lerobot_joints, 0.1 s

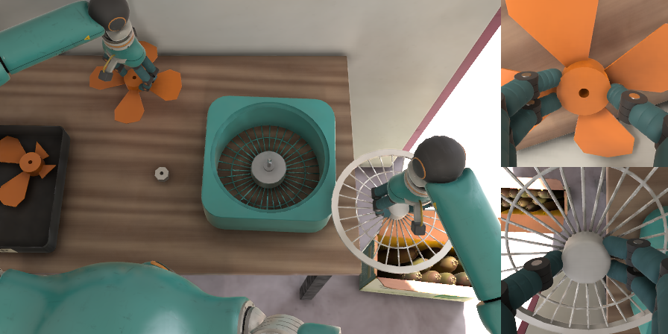R joints -43 97 81 118 -74 96 113, 340 -443 170, 0 -1 -100, -10 99 -1, 31, tips 0 -25 145, 12 23 146, -12 25 146. L joints 117 50 -82 77 -82 86 123, 596 119 86, 0 0 -100, 34 94 0, 36, tips 0 27 145, 12 -26 146, -12 -26 146. Torso joints 379. Base. Camera 22 -200 1156, 35 4 -94, 12 -99 0
{"right_j1.pos": -42.6, "right_j2.pos": 97.0, "right_j3.pos": 81.2, "right_j4.pos": 118.1, "right_j5.pos": -73.8, "right_j6.pos": 96.1, "right_j7.pos": 112.6, "right_grip.pos": 25, "right_thumb_x.pos": 0.0, "right_thumb_y.pos": -24.9, "right_thumb_z.pos": 144.9, "right_index_x.pos": 11.5, "right_index_y.pos": 22.7, "right_index_z.pos": 145.9, "right_middle_x.pos": -11.5, "right_middle_y.pos": 24.6, "right_middle_z.pos": 145.8, "left_j1.pos": 116.6, "left_j2.pos": 49.7, "left_j3.pos": -82.4, "left_j4.pos": 77.2, "left_j5.pos": -81.7, "left_j6.pos": 86.0, "left_j7.pos": 122.9, "left_grip.pos": 29, "left_thumb_x.pos": 0.0, "left_thumb_y.pos": 26.8, "left_thumb_z.pos": 144.9, "left_index_x.pos": 11.5, "left_index_y.pos": -26.3, "left_index_z.pos": 146.5, "left_middle_x.pos": -11.5, "left_middle_y.pos": -26.1, "left_middle_z.pos": 146.2, "t1.pos": 379.1, "forward.pos": 0.0, "left.pos": 0.0, "turn_left.pos": 0.0}

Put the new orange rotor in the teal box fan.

{"right_j1.pos": -42.6, "right_j2.pos": 97.0, "right_j3.pos": 81.2, "right_j4.pos": 118.0, "right_j5.pos": -73.8, "right_j6.pos": 96.1, "right_j7.pos": 112.6, "right_grip.pos": 13, "right_thumb_x.pos": 0.0, "right_thumb_y.pos": 5.6, "right_thumb_z.pos": 131.7, "right_index_x.pos": 11.5, "right_index_y.pos": -3.2, "right_index_z.pos": 135.0, "right_middle_x.pos": -11.5, "right_middle_y.pos": -3.9, "right_middle_z.pos": 133.1, "left_j1.pos": 120.2, "left_j2.pos": 48.8, "left_j3.pos": -80.9, "left_j4.pos": 77.1, "left_j5.pos": -79.4, "left_j6.pos": 89.9, "left_j7.pos": 124.8, "left_grip.pos": 17, "left_thumb_x.pos": 0.0, "left_thumb_y.pos": 8.2, "left_thumb_z.pos": 138.9, "left_index_x.pos": 11.5, "left_index_y.pos": -10.5, "left_index_z.pos": 141.5, "left_middle_x.pos": -11.5, "left_middle_y.pos": -12.2, "left_middle_z.pos": 142.4, "t1.pos": 379.0, "forward.pos": -0.1, "left.pos": -0.1, "turn_left.pos": 0.0}
